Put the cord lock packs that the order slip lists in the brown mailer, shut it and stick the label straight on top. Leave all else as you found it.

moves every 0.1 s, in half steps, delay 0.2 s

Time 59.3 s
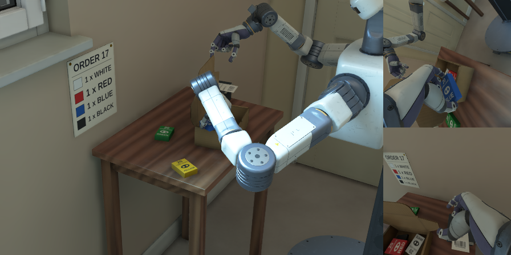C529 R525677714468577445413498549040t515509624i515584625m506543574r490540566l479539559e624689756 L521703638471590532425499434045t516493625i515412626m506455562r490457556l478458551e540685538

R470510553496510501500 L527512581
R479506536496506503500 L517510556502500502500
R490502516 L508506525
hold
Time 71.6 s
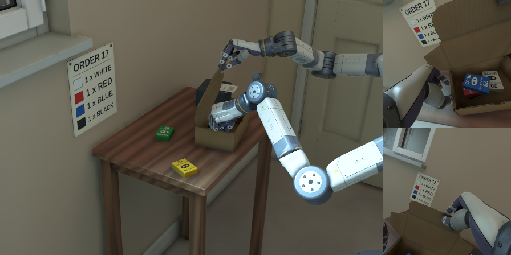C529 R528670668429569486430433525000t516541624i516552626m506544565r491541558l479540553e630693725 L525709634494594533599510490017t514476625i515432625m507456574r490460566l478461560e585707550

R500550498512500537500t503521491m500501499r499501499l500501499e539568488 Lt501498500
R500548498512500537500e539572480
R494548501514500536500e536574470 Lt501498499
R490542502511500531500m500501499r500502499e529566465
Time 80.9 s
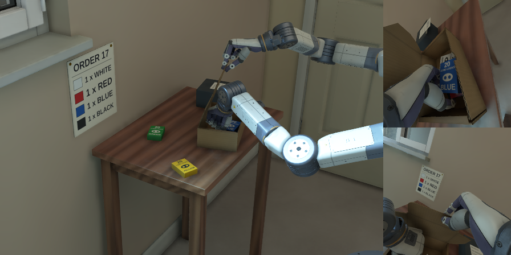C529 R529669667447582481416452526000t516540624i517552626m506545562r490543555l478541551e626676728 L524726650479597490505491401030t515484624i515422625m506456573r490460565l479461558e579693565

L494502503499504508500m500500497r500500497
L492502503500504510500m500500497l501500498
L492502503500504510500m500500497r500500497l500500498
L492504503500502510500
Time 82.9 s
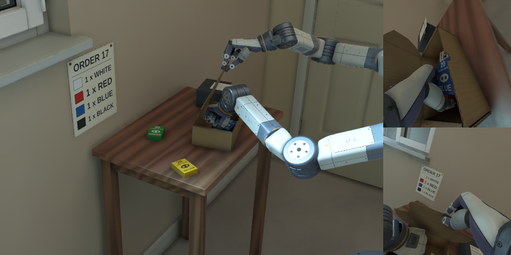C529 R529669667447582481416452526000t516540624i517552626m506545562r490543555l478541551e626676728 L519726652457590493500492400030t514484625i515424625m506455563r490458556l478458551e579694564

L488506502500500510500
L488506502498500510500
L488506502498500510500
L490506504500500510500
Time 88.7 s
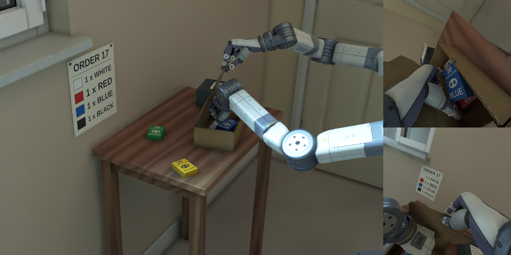C529 R529669667447582481416452526000t516540624i517552626m506545562r490543555l478541551e626676728 L521721661455588513465496406072t515512623i515394624m506456574r490460566l478461560e578691569

L510506496
L508508497
L504508497
L499504496
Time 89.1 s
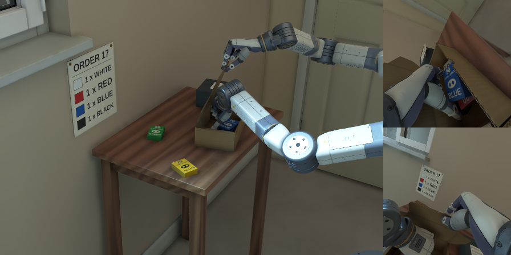C529 R529669667447582481416452526000t516540624i517552626m506545562r490543555l478541551e626676728 L523722661455588513465496406072t515513623i515394624m506456574r490460566l478461560e579692567

L493502495
L491502491
L488500490
L488500490
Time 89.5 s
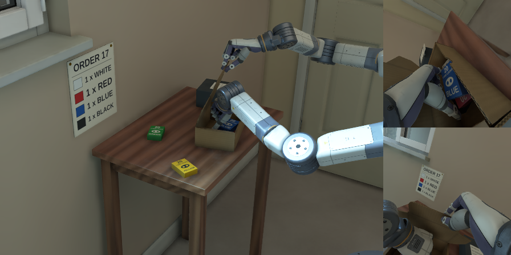C529 R529669667447582481416452526000t516540624i517552626m506545562r490543555l478541551e626676728 L522723660455588513465496406073t515513623i515394623m506456574r490460566l478461560e579692567

L491498491
L495496495i501502501
L497492496
L500488498i500501500
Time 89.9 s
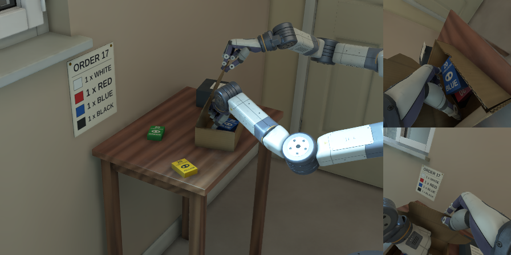C529 R529669667447582481416452526000t516540624i517552626m506545562r490543555l478541551e626676728 L520723658455588513465496406072t515513623i515394623m506456574r490460566l478461560e578692566

hold
L502496500
Li500497499
hold
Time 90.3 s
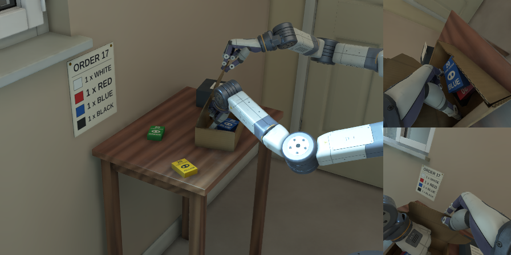C529 R529669667447582481416452526000t516540624i517552626m506545562r490543555l478541551e626676728 L520721658455588513465496406070t515512623i515399625m506456574r490460566l478461560e578691566

hold
L504496499t500495501i500502500
L508494501
L516488500502500498500i500501500
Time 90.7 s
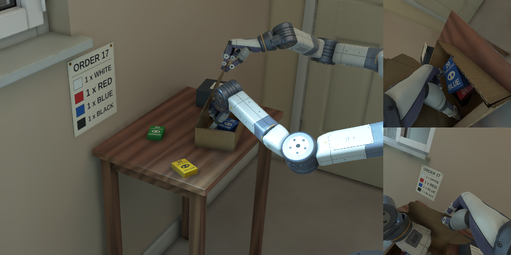C529 R529669667447582481416452526000t516540624i517552626m506545562r490543555l478541551e626676728 L520721658455588513465496406069t515511623i515398625m506456574r490460566l478461560e578691566

L522486499503502495500t500493502i500502501m500500499r500500499l501500499
L526486498503504493500t500499500i500497499m499500500r500499500l501500500
L530490497501504492500m500500501r500499500
L529494493499504492500m500500501
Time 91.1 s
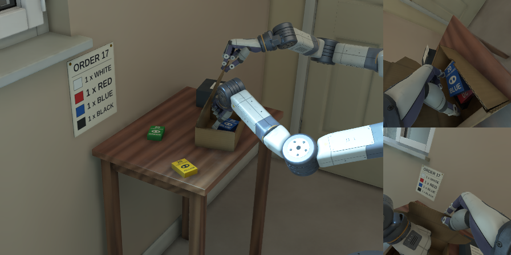C529 R529669667447582481416452526000t516540624i517552626m506545562r490543555l478541551e626676728 L525718657458589515464499407060t516504625i515403626m506456574r490460566l479461559e578692564

L529496491499504492500
L525498490498504490500r500501500
L521500491496504490500
L515500494
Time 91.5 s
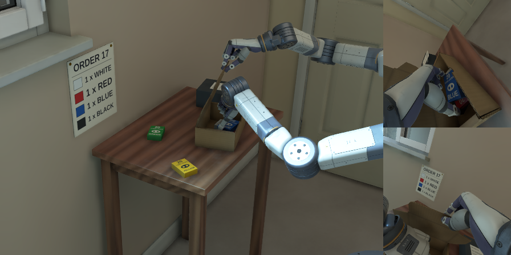C529 R529669667447582481416452526000t516540624i517552626m506545562r490543555l478541551e626676728 L531717656464592516461500408063t516506624i515400625m506456575r490459566l479460560e578693561

L510500496497502496500
L504502497
hold
hold
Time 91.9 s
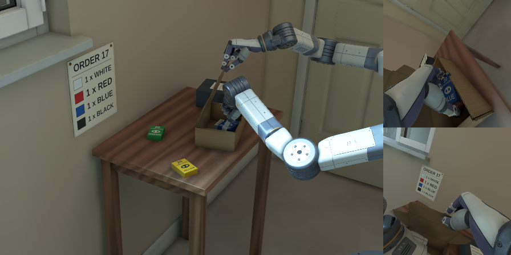C529 R529669667447582481416452526000t516540624i517552626m506545562r490543555l478541551e626676728 L533717655467593514460500408063t516506624i515400625m506456575r490460566l479461560e578693561

Lt499487500i499512500
hold
Lt500488500i500511500
Lt500494500
Lt500496500m500500499l500500499
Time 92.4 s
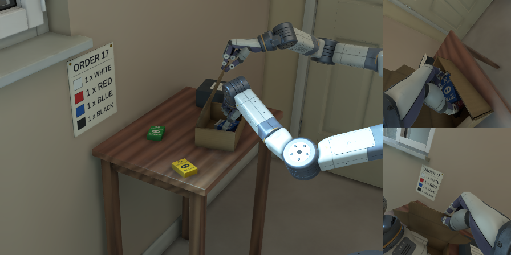C529 R529669667447582481416452526000t516540624i517552626m506545562r490543555l478541551e626676728 L533718655467593514460500408048t515496624i515410625m506456575r490460566l479461560e578693561

Lt500492501i501508501m500500497r500500497l500500497
Lt500489500i500512500
Lm500500497r500500497
L500498500t500488500m500500497r500500497l501500498
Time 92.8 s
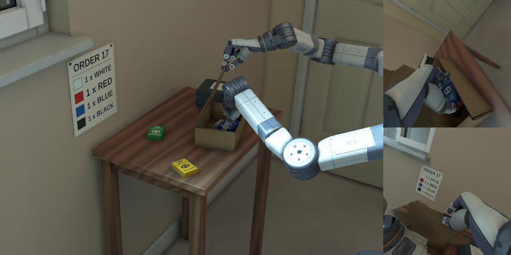C529 R529669667447582481416452526000t516540624i517552626m506545562r490543555l478541551e626676728 L533718655467593514460500408046t515495624i515411626m506456573r490460565l479460558e578693561

L496496499500498500500t501488500i501511500m500500497r500500497l501500498
L491494497500490500500m500500497r500500497l500500498
L486494498500478498500m500500497r500500497l500500498
L483496497500470498500e496492490
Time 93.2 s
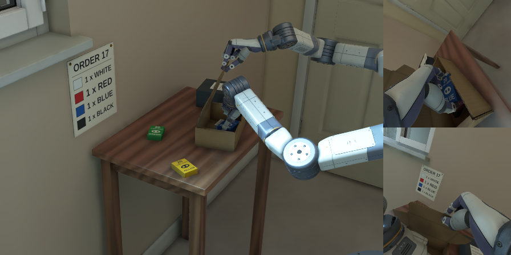C529 R529669667447582481416452526000t516540624i517552626m506545562r490543555l478541551e626676728 L533717655467593514461500408046t515495624i515412625m506456569r490460561l479460555e578693561

L483500497500468500500t500488500m500500497r500499497l500499498
L487504496500474500500
L494506499502484500500m500500497l500499498
hold
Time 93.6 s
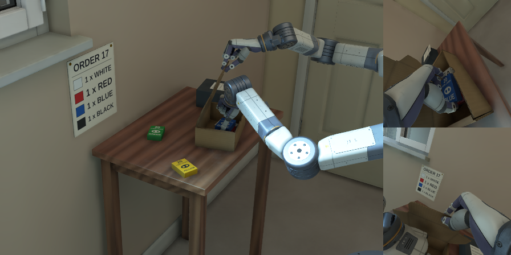C529 R529669667447582481416452526000t516540624i517552626m506545562r490543555l478541551e626676728 L529717654465594507480500402046t515495624i515412626m506456566r491460558l479460553e578692559

Lm500499498r499499499l500499499
L500500500
hold
Lr500498499l500500499
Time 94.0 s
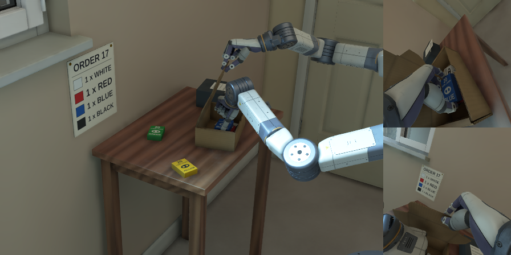C529 R529669667447582481416452526000t516540624i517552626m506545562r490543555l478541551e626676728 L529717653465594506485501401046t515495624i515412626m506455563r490458556l478458551e578693559

Lt500491500i500508500r500499500
Lt500497500i500503500l501500500
Lt500501500i500499500r500501500l500500501
Lt500503500i500497500r500501500
Lt500505500i500495500
Lt500506500i500494500m500501505r500501502l500500502
Li500497500m500502507r500501506l501502505
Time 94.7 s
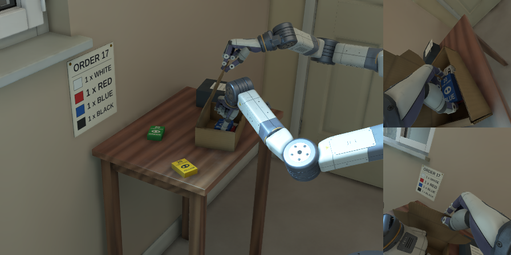C529 R529669667447582481416452526000t516540624i517552626m506545562r490543555l478541551e626676728 L529717653465594506485501401050t515497624i515409625m506455563r490459556l478458552e578693559

Lt500502500m500501509r500501505l501501503
L500498500m500500506l501503504
L504490499m500499504r500500502l501501503
L508478499r500500502l500501504
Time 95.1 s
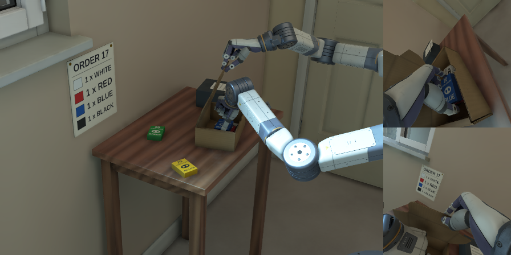C529 R529669667447582481416452526000t516540624i517552626m506545562r490543555l478541551e626676728 L529717653465594506485501401056t515502624i515405625m506457571r490460562l478460555e578692559

L512466496r500500502l500500502
L514460496m500500501r500500502
L514464496r500500502
L510472496
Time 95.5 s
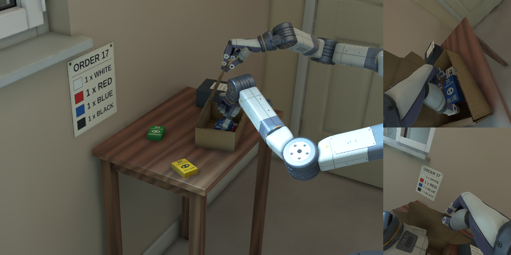C529 R529669667447582481416452526000t516540624i517552626m506545562r490543555l478541551e626676728 L530712653465593506485501401056t515502624i515405625m506456573r490460564l478461559e577690558

L506484497
hold
hold
hold
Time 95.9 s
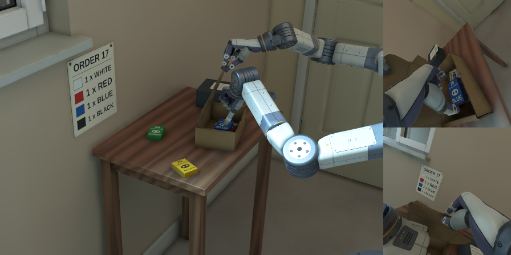C529 R529669667447582481416452526000t516540624i517552626m506545562r490543555l478541551e626676728 L532707652465593506485501401056t515502624i515405625m506456574r490460565l478461559e576689558

L502500500502494498500t500488500i500512500
L504498497503486493500
L507498495506478489500t500489500i500511500
L511498494510470484500t500490500i500511500
L511500492511466482500t500490500i500512500
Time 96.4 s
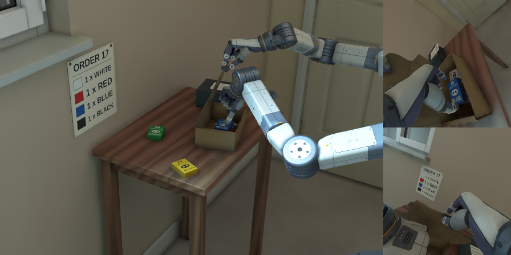C529 R529669667447582481416452526000t516540624i517552626m506545562r490543555l478541551e626676728 L533707652468594505491503400041t515492625i515416625m506456574r490460565l478461559e577690557

L511498490511466482500t500490500i500512500
L511498490511466482500t500491500i500513500
L511500490511466482500t500491500i501511500
L511500492511466482500t500490500i500507500
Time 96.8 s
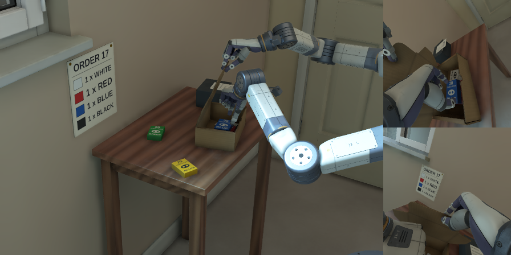C529 R529669667447582481416452526000t516540624i517552626m506545562r490543555l478541551e626676728 L535707650478597506516510402024t515481625i515429626m506456574r490460565l478461559e578693554

L511498492511466482500t500499499i500504499
L509500493511464482500t500495499i501508498m500500499r500500499l500499499
L505500493511464482500t500499500i500502500m500500501r500500501l500500501
L503500495511466482500t500494499i500504499m500500499r500499500l501500500
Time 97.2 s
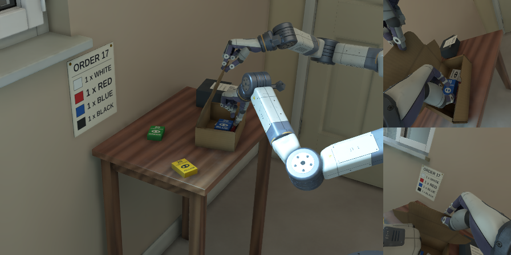C529 R529669667447582481416452526000t516540624i517552626m506545562r490543555l478541551e626676728 L538707649489599511541514410011t515473624i515438625m506456574r490460565l478461559e580697552

L503500495511466482500t501491498i501506498m500500497r500499498l501499498
L503502495511466482500t500499500i500499500m499500500r500500501l501500500
L501502496511466482500t500498500i500501500m500501500r500501500l500500499
L501502496511466482500t499503501i499495501m500500502r500500502l500501502
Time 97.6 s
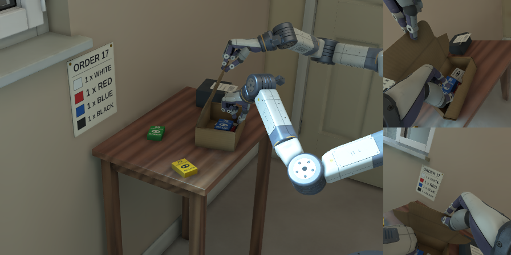C529 R529669667447582481416452526000t516540624i517552626m506545562r490543555l478541551e626676728 L539707648498598517564515424000t516466623i516445624m506456572r490459564l479460558e581701551

L502504498511466482500i499495501l500500501
L502504498509466482500
L502504498510468484500
L504512497508476489500e506512499
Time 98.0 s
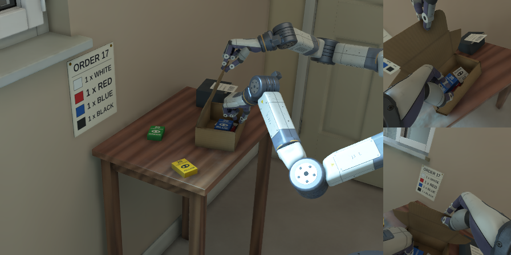C529 R529669667447582481416452526000t516540624i517552626m506545562r490543555l478541551e626676728 L540707647506596526582511443005t515468624i516440625m506456574r490460566l479461559e583704553

L502520498505486493500
L500528498
R500500500 L500532500500498498500
L500526500
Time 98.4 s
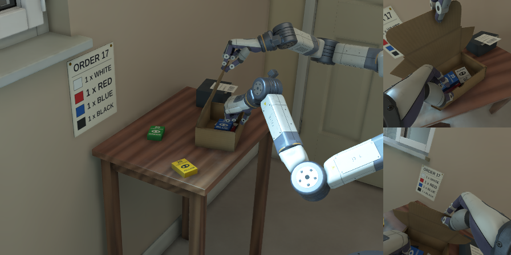C529 R529669667447582481416452526000t516540624i517552626m506545562r490543555l478541551e626676728 L540710647508594532590507457006t515469624i515439625m506456574r490459566l479461560e585707552

L500518500
hold
L500504500
L500500500
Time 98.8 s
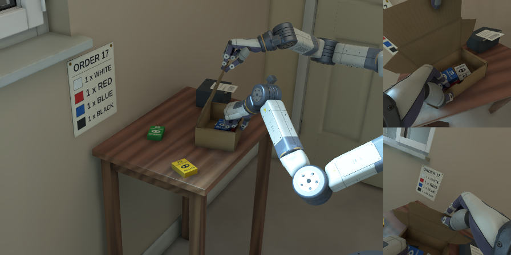C529 R529669667447582481416452526000t516540624i517552626m506545562r490543555l478541551e626676728 L540715647509594532590506457006t515469624i515439625m506456574r490459566l479461560e586709552

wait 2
Lt500496500i500504500
hold
Li500505500
Lt500497500i501505500
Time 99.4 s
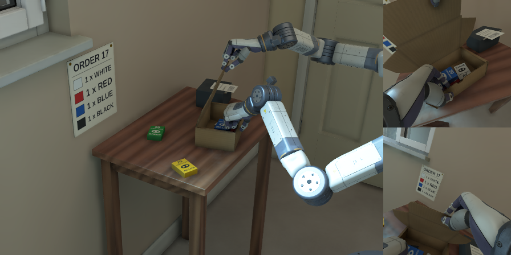C529 R529669667447582481416452526000t516540624i517552626m506545562r490543555l478541551e626676728 L540715647509594532590506457002t515466624i516441625m506456574r490459566l479461560e586709552

Lt500497500i501505500
Lt500497500i501505500
Lt500501500i500503500
Lt501495498i501506497m500500499r500500499l500500499
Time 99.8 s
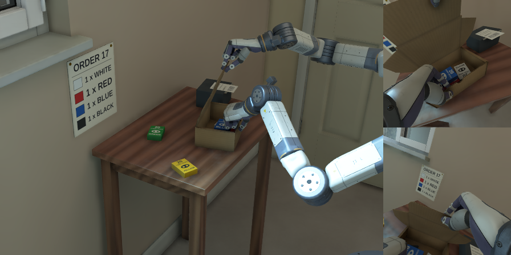C529 R529669667447582481416452526000t516540624i517552626m506545562r490543555l478541551e626676728 L540715647509594532590506457000t515464624i517446626m506456574r490459566l479461560e586709552

Lt501487495i502513494m500500497r500500497l500500497
Lt502480492i503518490
R502500500501500504500 Li503517492m500500497r500500497l501500497
R504502499502498510500 Li503517492m500500497r500500497l501499497
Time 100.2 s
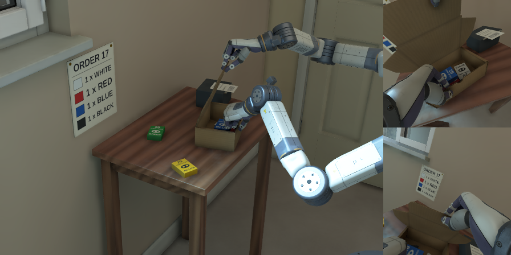C529 R529669667447582481416452526000t516540624i517552626m506545562r490543555l478541551e626676728 L540715647509594532590506457000t515462623i517449624m506456572r490460564l479461557e586709552

R506504499501494518500 Lm500500497r500500497
R510506500502492526500 Lm500500497r500500497l500500498
R512508500503492532500e538532520 Lm500500497r500500497l500500498
R514508498504492536500
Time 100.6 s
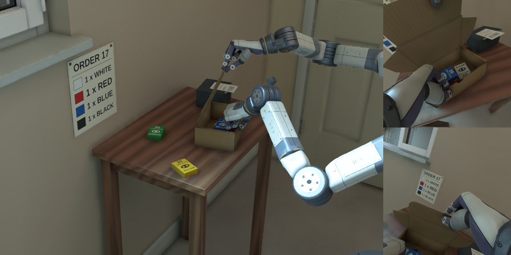C529 R530670667438576480422442522000t516540624i517552626m506545562r490543555l478541551e630680730 L540715647509594532590506457000t516462623i517449624m506456568r490460561l479460554e586709552

R514508498504492536500t502521491 Lm500500497r500499497l500499498
R514510498504492536500
R514516498504492536500
R514522498504494536500 Lm500499498r499499499l500499499
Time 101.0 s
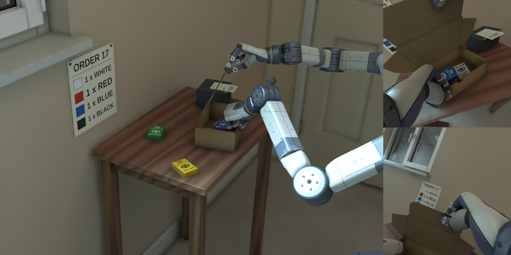C529 R532671667422559478437424516000t516539624i516552626m506545562r490543555l478541551e638689732 L540715647509594532590506457000t516461623i517449624m506456565r490459557l479460552e586709552

R512526498505496530500
R506526499503498522500
R500522502502500512500 Lr500499499
hold
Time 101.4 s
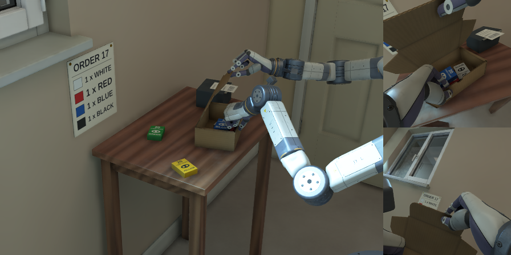C529 R535674666413542476454412512000t516540624i516552626m506545562r490543555l478541551e644701731 L540715647509594532590506457000t516461623i517448625m506455563r490458557l478459551e586709552

hold
hold
R487504506499500496500
R479500507497500492500
R467496511496500488500
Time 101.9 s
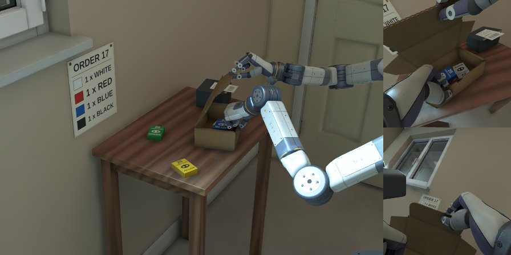C529 R535675666412541476456411511000t516540624i516552626m506545562r490543555l478541551e645702730 L540715647509594532590506457000t516461623i517448625m506455563r490458556l478459551e586709552

R461494512496500485500
R458494515495498483500e473454506
R460500514498500486500e476462504
R469516511500502498500
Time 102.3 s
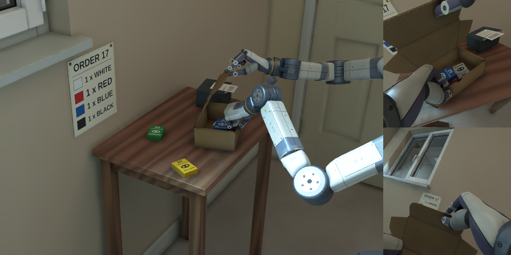C529 R530672667416547474448415513000t516540624i516553626m506545562r490543555l478541551e640695731 L540715647508594532590506457000t516461623i517448625m506455563r490458556l478459551e586709552

R481530509502502512500 Lt500484494i504519491
R491538505502502516500t501520492
R495536505504502512500
R495528505503502506500
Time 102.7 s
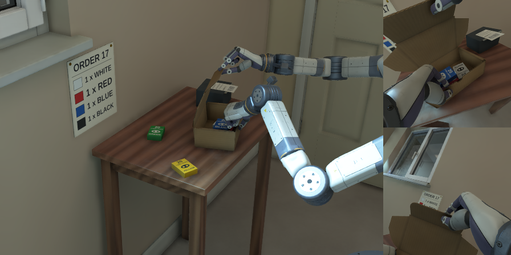C529 R526673668415545473451414512000t516541624i516553626m506545562r490543555l478541551e640698729 L540715647508594532590507457000t516461623i517448625m506455563r490458556l478459551e586709552

hold
hold
hold
R493516505500502502500
